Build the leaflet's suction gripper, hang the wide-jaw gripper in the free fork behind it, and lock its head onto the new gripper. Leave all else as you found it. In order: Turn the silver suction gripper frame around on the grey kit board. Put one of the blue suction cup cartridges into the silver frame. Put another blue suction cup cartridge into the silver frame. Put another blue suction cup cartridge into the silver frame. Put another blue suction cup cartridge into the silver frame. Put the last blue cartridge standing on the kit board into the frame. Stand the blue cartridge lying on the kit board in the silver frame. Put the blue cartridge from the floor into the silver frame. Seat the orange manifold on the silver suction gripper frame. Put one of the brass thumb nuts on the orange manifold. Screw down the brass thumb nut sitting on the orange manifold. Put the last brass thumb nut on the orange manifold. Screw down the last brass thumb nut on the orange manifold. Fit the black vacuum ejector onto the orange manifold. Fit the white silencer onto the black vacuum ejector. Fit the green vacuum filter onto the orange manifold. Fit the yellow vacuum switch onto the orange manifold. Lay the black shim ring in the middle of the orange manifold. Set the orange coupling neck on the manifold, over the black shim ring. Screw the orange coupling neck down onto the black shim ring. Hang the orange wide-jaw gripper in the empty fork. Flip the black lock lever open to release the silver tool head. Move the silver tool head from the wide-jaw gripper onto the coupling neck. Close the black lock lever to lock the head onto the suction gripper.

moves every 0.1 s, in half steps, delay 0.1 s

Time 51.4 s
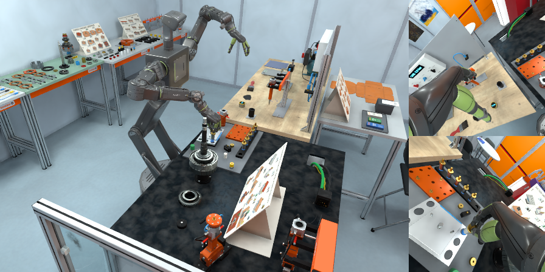C532 R519710594500600501598500481000t515540624i524556626m506553625r490542556l478542551e423645576 L558639716500600501408500540096t515512623i521394624m504394625r487393622l472396602e507595798

R500498503
R504500501
R504506501
R501508501
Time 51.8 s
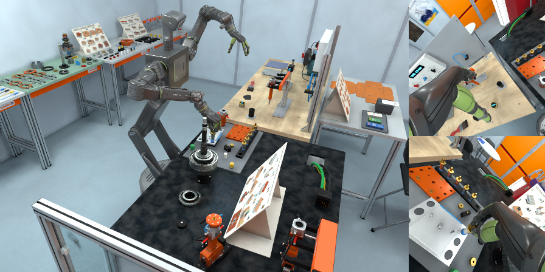C532 R519710594500600500598501481000t515540624i524556626m506553625r490542556l478542551e424645576 L558639716500600501408500540096t515512623i521394624m504394625r487393622l472396602e507595799

R499510501499500499500
R499508501
R497504503
R497500503
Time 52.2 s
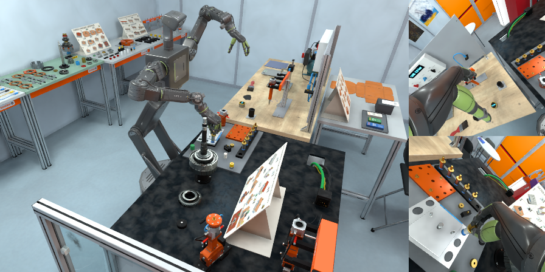C532 R519712594500600500598500481000t515540624i524556626m506553625r490542556l478542551e424646576 L558639716500600501408500540096t515512623i521394624m504394625r487393622l472396602e507595799

hold
R499498501
hold
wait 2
R496514501
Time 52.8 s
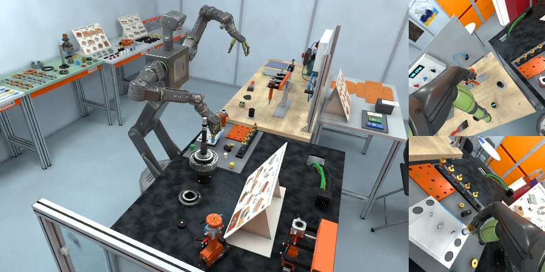C532 R519713594500600500598500481000t515540624i524556626m506553625r490542556l478542551e424646576 L558639716500600501408500540096t515512623i521394624m504394625r487393622l472396602e507595799

R496532501e504518499
R494542500
R494544500
R496532501
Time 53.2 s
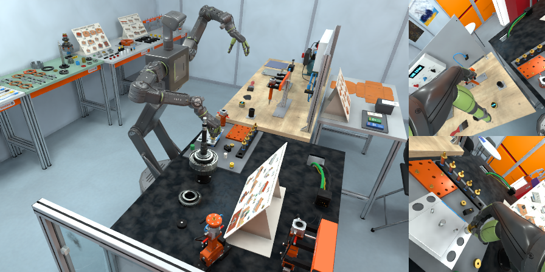C532 R519719594500600500598500481000t515540624i524556626m506553625r490542556l478542551e425649575 L558639717500600501408500540096t515512623i521394624m504394625r487393622l472396602e507595799

R497520503i498492497m500498499r500501499
R499508501
hold
hold
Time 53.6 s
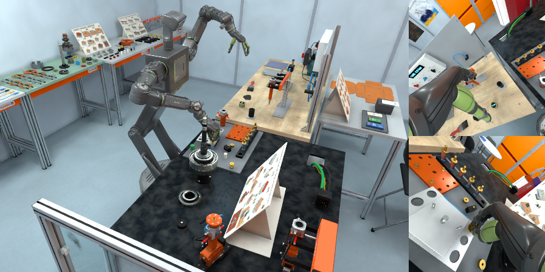C532 R519724594500600500598500481000t515540624i524556625m506553624r490543556l478542551e426650575 L558639717500600501408500540096t515512623i521394624m504394625r487393622l472396602e507595799

hold
R499498501500500500500
hold
hold
hold
R499498501
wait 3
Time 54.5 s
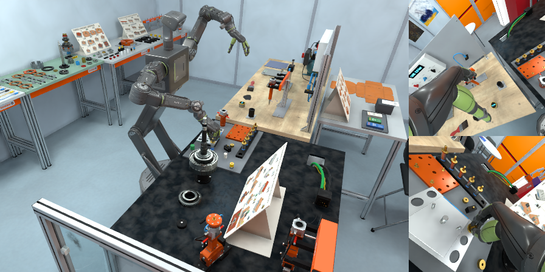C532 R519724594500600500598500481000t515540624i524556625m506553624r490543555l478542551e426650575 L558639716500600501408500540096t515512623i521394624m504394625r487393622l472396602e507595798

hold
Rt501504499i499496499m500499500
R499502501t500499500i500501500m500501500
Rt500498500i500502500m500502500
Rt500496500i500505500m500505500
Rt500492500i500508500m500510501r500498502l500499502
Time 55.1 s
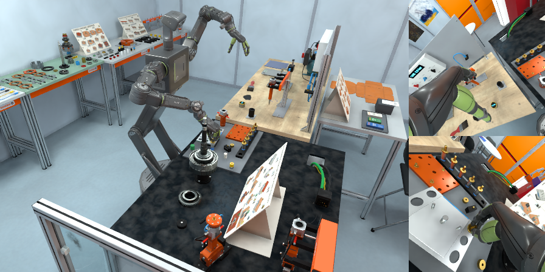C532 R519724594500600500598500481003t515538624i524557626m506554624r490543555l478542551e426650575 L558639716500600501408500540096t515512623i521394624m504394625r487393622l472396602e507595798

Rt500492500i500508500m500510501r500499503
Ri500504500m500506500r500498507l501498505
Rt500498500l501497504
Ri500499500l501499505
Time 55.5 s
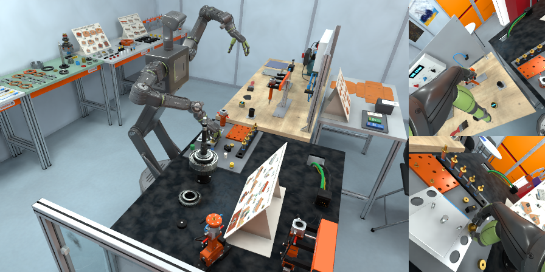C532 R519725594500600500598500481019t515530624i524565626m506564625r490541558l478541553e426650575 L558639716500600501408500540096t515512623i521394624m504394625r487393622l472396602e507595799

Rr500500502l500499504
Rr500500502l500500502
Rr500500502l500500501
R500486503r500500502
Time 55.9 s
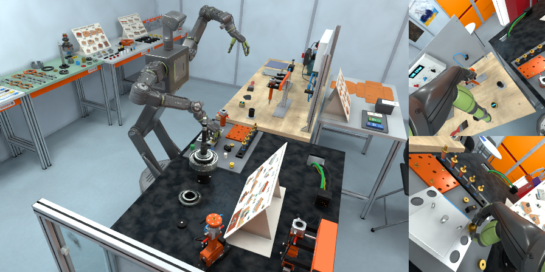C532 R519724594500600500598500481020t515529624i524565626m506565625r490540563l478539559e426650575 L558639716500600501408500540096t515512623i521394624m504394625r487393622l472396602e507595799

R501468501
R523454500l501500501
R554450501
R581454503499502501500
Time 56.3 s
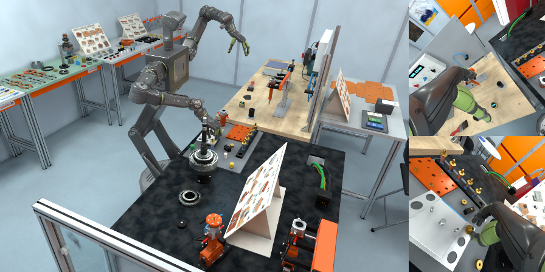C532 R520719593500600500598500481020t515529624i524565626m506565625r490540566l479539559e426649575 L558639716500600501408500540096t515512623i521394624m504394625r487393622l472396602e507595799

R596464501e596470510
R603476500500502500500e600474517
R605484499
R600494500
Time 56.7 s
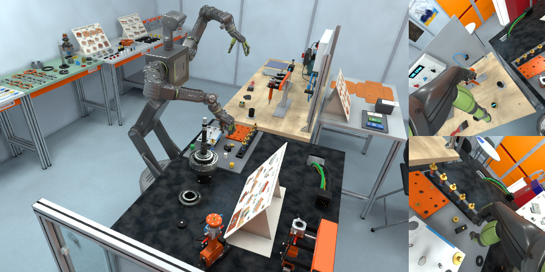C532 R537712593499600500598501480020t515529624i524565626m506565625r490540566l479539560e445643577 L558639716500600501408500540096t515512623i521394624m504394625r487393622l472396602e507595798

R599500501
R576512501499502499500
R545524501
R518524499
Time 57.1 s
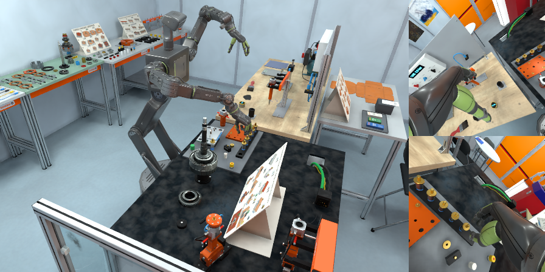C532 R559711593499600500598501479020t515529624i524565626m506565625r490540566l479539560e464644583 L558639717500600501408500540096t515512623i521394624m504394625r487393622l472396602e507595799

hold
hold
hold
hold
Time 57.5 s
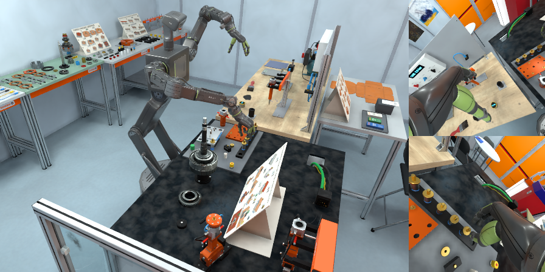C532 R564715593500600500598500479020t515529624i524565626m506565625r490540566l479539560e467646584 L558639717500600501408500540096t515512623i521394624m504394625r487393622l472396602e507595799

hold
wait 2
R497498500
hold
R499498499
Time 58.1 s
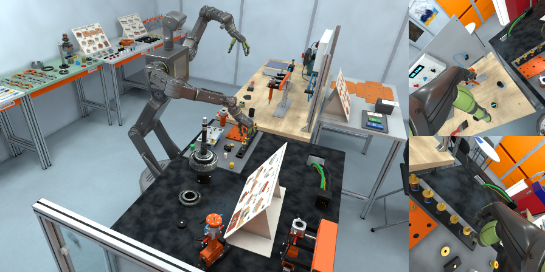C532 R564715593500600500598500479020t515529624i524565626m506565625r490540566l479539560e467646584 L558639717500600501408500540096t515512623i521394624m504394625r487393622l472396602e507595799

Re506496503
hold
hold
R496512501
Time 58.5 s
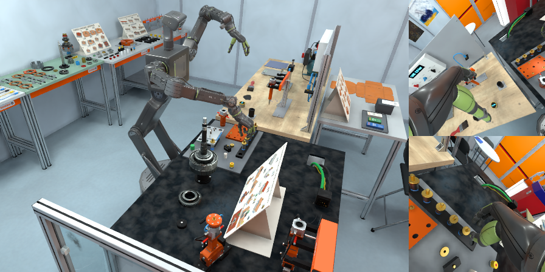C532 R564715593500600500598500479020t515529624i524565626m506565625r490540566l479539560e467645584 L558639717500600501408500540096t515512623i521394624m504394625r487393622l472396602e507595799

R494534500t500501500i500498500
R494542500500498500500t500503499
R499534501t501507498i500496499m500497499r500500498l500500498
R499520501t500501500i500499500m500499500r499500500l500500499
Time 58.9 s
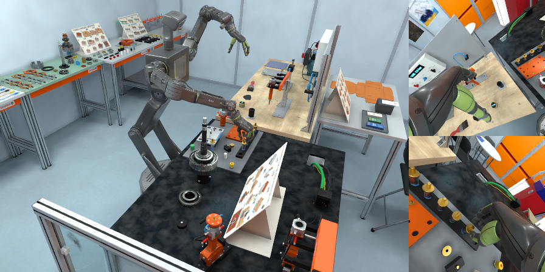C532 R563722592499600500598501479017t515531624i524563626m506565625r490540566l479539560e468648584 L558639717500600501408500540096t515512623i521394624m504394625r487393622l472396602e507595799

Rt500504499i500497499m500498499r500500499l500500499
Rt500507498i499496499m500497499r500500497l500500498
Rt500499501i500499500m500500501r500500501l500500501
R499498501t500501500i500499500m500499500r500501500l500500499
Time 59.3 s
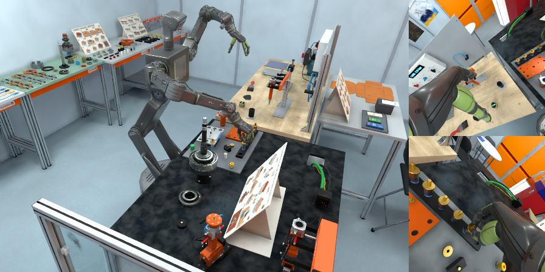C532 R563724593500600500598500479010t515536623i523559625m506562624r490540564l479539558e468650585 L558639717500600501408500540096t515512623i521394624m504394625r487393622l472396602e507595799

Rt500499502i500498501m500498501r500500502l500500502
Ri500497501m500496501
Rt500501501i500496500
Rt500504500i500494500m500495500r500500501
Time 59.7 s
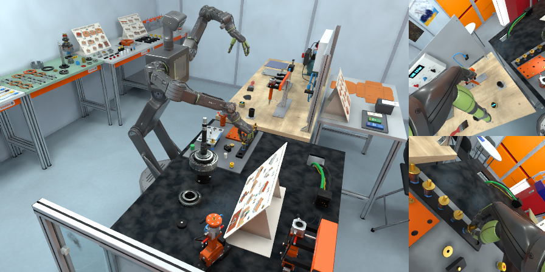C532 R563724593500600500598500479008t515536624i523558626m506560625r490540565l478539559e468650585 L558639717500600501408500540096t515512623i521394624m504394625r487393622l472396602e507595799

Rt500505500i500494500m500494500
Rt500499500i500500499
Rt500503499i499498499m500499499
Rt501509497i499497498m500498498r500500498l501500498
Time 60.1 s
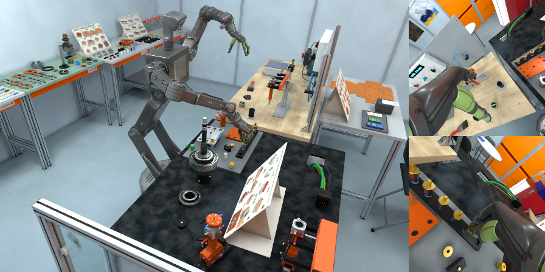C532 R563724593500600500598500479003t515536625i524554626m506555626r490540566l478539560e468650585 L558639717500600501408500540096t515512623i521394624m504394625r487393622l472396602e507595799

Rt501512496i499495499m500497498r500500497
Rt501508497i499496499r500500497l501500497
Rt500508498i499495499m499496498r500500497
Rr500500497l501500497
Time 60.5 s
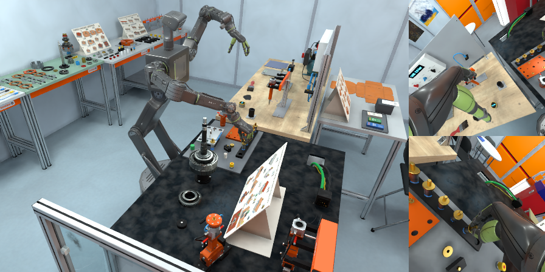C532 R563724593500600500598500479001t515539624i524553626m507556626r490540563l479539557e468650585 L558639717500600501408500540096t515512623i521394624m504394625r487393622l472396602e507595799

Rr500500497
Rt501508497m500495498r500500497l500500498
R497486500t501509497m500494497r500501497l500500498
R497468500i499496498l500501498
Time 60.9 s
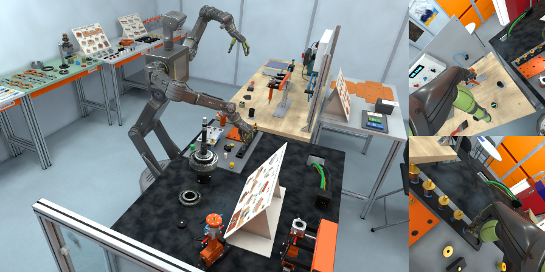C532 R563724593500600500598500479000t515539624i524552626m506556626r490540560l479539554e468650585 L558639717500600501408500540096t515512623i521394624m504394625r487393622l472396602e507595799

R499450501500504500500m500493497r500501498l500501498e497476500
R496444501500508500500t501509497e494470500
R475440502500520500500t501510497r499501498l500501499e480464494
R443440505500536500500e458460485
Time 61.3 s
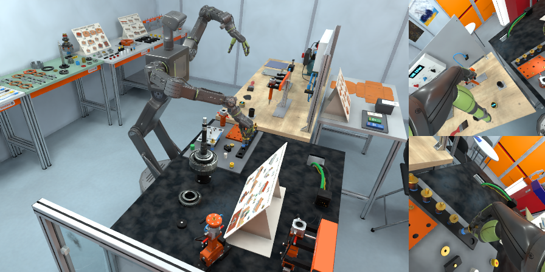C532 R563714593500600500597500475000t515539624i524551625m506556625r490541557l479540552e467645584 L558639717500600501408500540096t515512623i521394624m504394625r487393622l472396602e507595799

R421446507500546500500i499496499r500501499l500501499e449468482
R407458507500552500500t500511496m499492496r500502499l500501499e444474482
R399470509500554500500i499495498e446482485
R398478510499554501500e451488487
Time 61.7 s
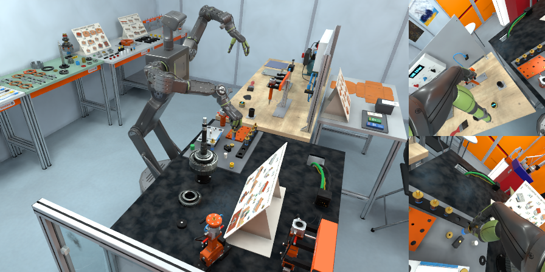C532 R545704594501600500582500443000t515540624i524551625m506556625r490543556l478542551e456638581 L558639717500600501408500540096t515512623i521394624m504394625r487393622l472396602e507595799

R397486511499554501500e461492491
R397490508499552501500t501505498i499497499m501498499e461496491
R398504507500552503500e468502492
R402518509500552503500e476508493
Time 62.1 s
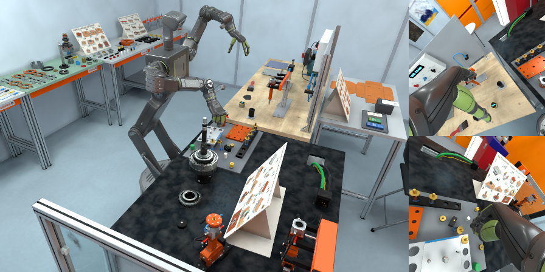C532 R524702596501600500555499416000t515545622i524549625m506552624r490543556l478542551e446636578 L558639717500600501408500540096t515512623i521394624m504394625r487393622l472396602e507595799

R425528509500542503500e494512497
R459536504500526503500e507514499
R484530501500512503500
R496514501t501501500i499498499m500499500r500501499
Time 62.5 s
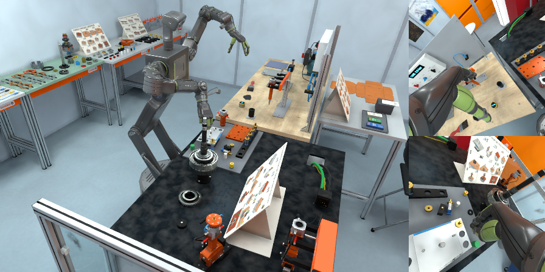C532 R511708597501600500531500405000t515545622i524550625m506552624r490543556l478542551e443639577 L558639717500600501408500540096t515512623i521394624m504394625r487393622l472396602e507595799

Rt501498501i499499500m500501501r500500501l501500501
Ri499500500r500499503l501499502
Ri500499500r500498504l501499503
Rt501500500
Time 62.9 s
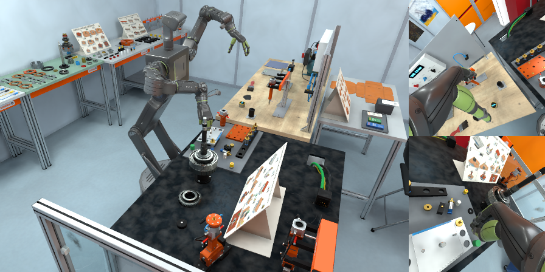C532 R511709597500600500531500405000t514543623i523551625m506553625r490543557l479541552e443640577 L558639717500600501408500540096t515512623i521394624m504394625r487393622l472396602e507595799

Rr500499502l500499502
Rm500499500
Rt501501500i499498499
hold
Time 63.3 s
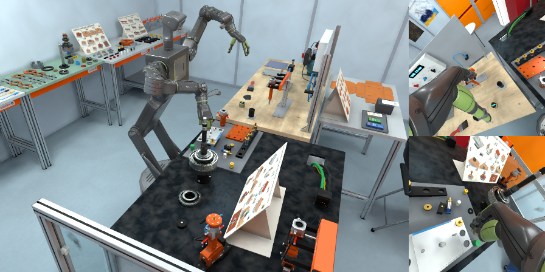C532 R511709597500600500531500405000t515543623i524551625m506553625r490541560l478540554e443639577 L558639717500600501408500540096t515512623i521394624m504394625r487393622l472396602e507595799

hold
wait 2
Rt500496501i501506502m499497498
Rt500481503i501522504m499490486r500500501
Rt498461503i497538503m498487469r500500502l501500502
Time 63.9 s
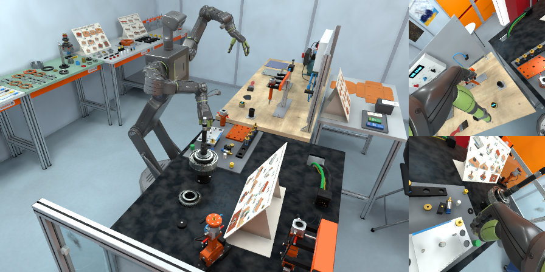C532 R511709597500600500531500405000t515543623i524552626m506552624r490541560l478540555e443639577 L558639717500600501408500540096t515512623i521394624m504394625r487393622l472396602e507595799

Rt501459501i492543498m502493460r500501503l500500503
Rt501464496i492532495m501500469r500501503l500500503
Rt501479496i494518495m500504482r500500502
Rt500489497r500500502l500500502
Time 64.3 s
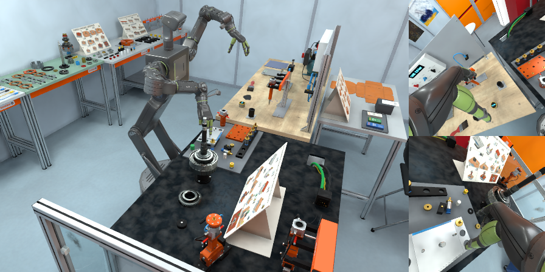C532 R511709597500600500531500405056t515499626i518598626m506541582r490542563l478540557e443639577 L558639717500600501408500540096t515512623i521394624m504394625r487393622l472396602e507595799

Rr500499501
Rr500499501
Rt500508501i500496501r500499501l501499501
R506492497499488499500t500517502i500489502r500499501
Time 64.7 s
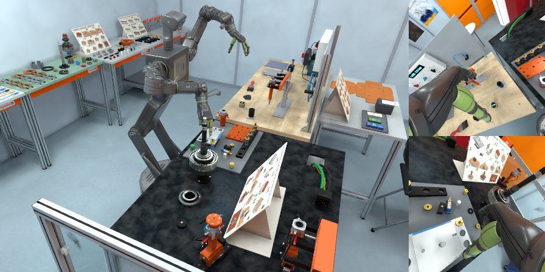C532 R511709597500600500531500405072t515488623i515606624m506543575r490541565l478540559e443639577 L558639717500600501408500540096t515512623i521394624m504394625r487393622l472396602e507595799

R516488493500472497500i500488501
R528490486501452499500t500512500i500487500
R540496481501438499500t500510500i500489500
R546500475503430497500t500511500i500488500e460508497
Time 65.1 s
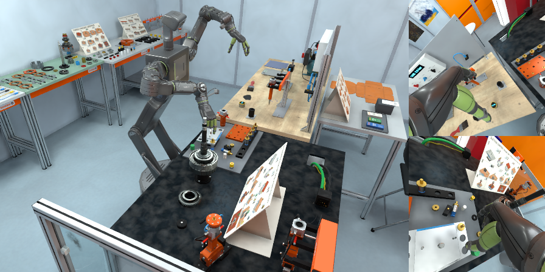C532 R516708595500600500554500416045t515506625i515589625m506543575r490540566l479539560e439640576 L558639717500600501408500540096t515512623i521394624m504394625r487393622l472396602e507595799

R547504474503428497500t500512500i500487500
R548506475503426497500t500510500i500488500
R547510477503428497500t500509500i500488500
R546510478503432497500t500508500i500488500e510514499
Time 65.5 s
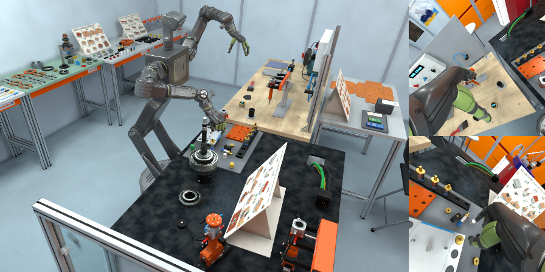C532 R525709590500600502586501450026t515518625i515576625m506543575r490540566l479539560e432642576 L558639716500600501408500540096t515512623i521394624m504394625r487393622l472396602e507595799

R540512481503438497500t500509500i499495500
R536514482504442499500t500504500i499495500
R536514482503444497500t500501499i500498499e537526501
R536516482501444499500t501505498i501493498m500500499r500500499l500500499e544542502
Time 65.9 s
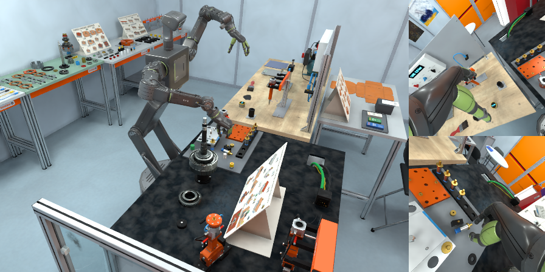C532 R534712585499600504600501495012t515528625i515567626m506543575r490540566l479539560e437644576 L558639716500600501408500540096t515512623i521394624m504394625r487393622l472396602e507595799

R533524482501440499500t500502499i500498499r499500500e555552505
R534528483503434500500t500506499i500495499m500500499r500500499
R531534486503430500500t501508498i501493498m500500497r500500497l500500497
R526540492501430499500t501509498i502491498l501500497
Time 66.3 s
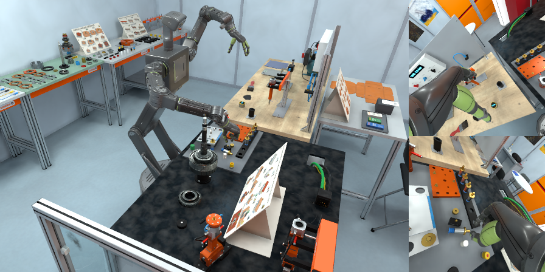C532 R542718580497600505590501544005t515532623i516561624m506543573r490540565l479539559e449654577 L558639716500600501408500540096t515512623i521394624m504394625r487393622l472396602e507595799

R516540496501446499500i501494499m500500497r500500497
R506532500501466499500t499493503i498508503m500500502r500500502l500500502
R499520501499484499500t499491503i498510503r500500502
Rr500500502l500500503
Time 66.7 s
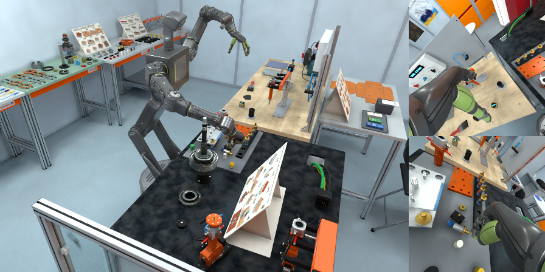C532 R546727580495600506570499572001t516535624i516559625m506543572r490540564l479539558e465663583 L558639716500600501408500540096t515512623i521394624m504394625r487393622l472396602e507595799

Rm500501502r500500502
R499496499
hold
hold
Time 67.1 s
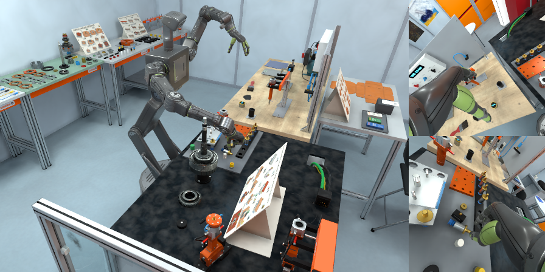C532 R545727579496600505569500572009t515530625i515564626m506544574r490540566l479539560e465664584 L558639717500600501408500540096t515512623i521394624m504394625r487393622l472396602e507595799

hold
hold
R500514500500498500500
R501532499499496501500
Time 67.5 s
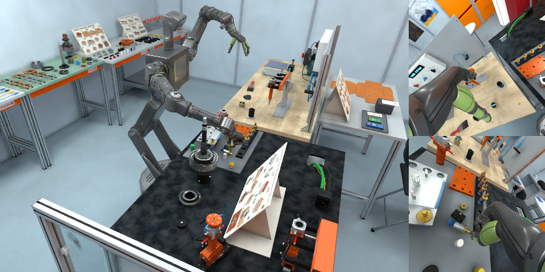C532 R546727579496600505569500572009t515530625i515564626m506544575r490540566l479539560e465664584 L558639717500600501408500540096t515512623i521394624m504394625r487393622l472396602e507595799

R500540500
R499538501
R499530501
R499520501
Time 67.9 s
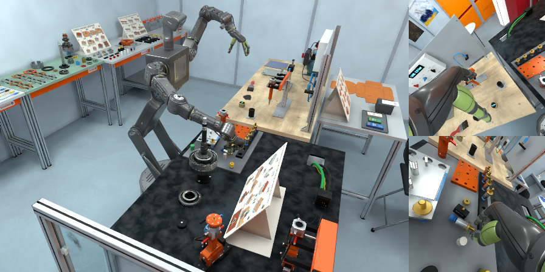C532 R546736579495600504568500573009t515530625i515564626m506544575r490540566l479539560e469668587 L558639716500600501408500540096t515512623i521394624m504394625r487393622l472396602e507595799

hold
hold
R497496500500500500500
Rt500506500i501495500
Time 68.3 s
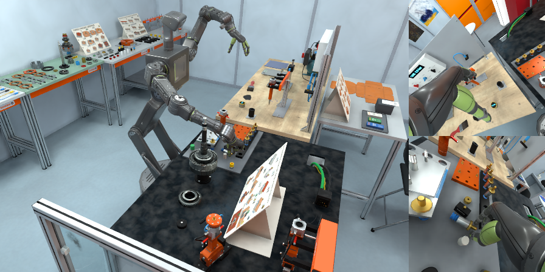C532 R546738579495600504568500573009t515530625i515564626m506544575r490540566l479539560e470670588 L558639717500600501408500540096t515512623i521394624m504394625r487393622l472396602e507595799

R497498503
Rt500506500i501494500
Rt500506500i500494500
Rt500505500i500494500
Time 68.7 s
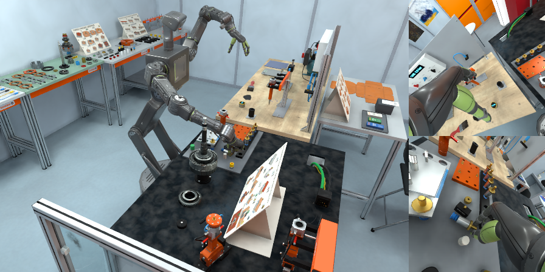C532 R546738579495600504568500573001t515535625i516559626m506544575r490540566l479539560e470670587 L558639717500600501408500540096t515512623i521394624m504394625r487393622l472396602e507595799

Rt500504498i500496498m500500499l500500499
Rt501508497i501492497m500500497r500500497l500500497
Ri501493497l501500497
Rt501510497i502491497m500500497r500500497
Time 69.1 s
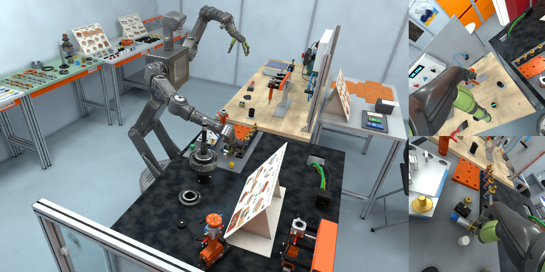C532 R546738579495600504568500573000t515537625i516557626m506544573r490540564l479539558e470670587 L558639717500600501408500540096t515512623i521394624m504394625r487393622l472396602e507595799

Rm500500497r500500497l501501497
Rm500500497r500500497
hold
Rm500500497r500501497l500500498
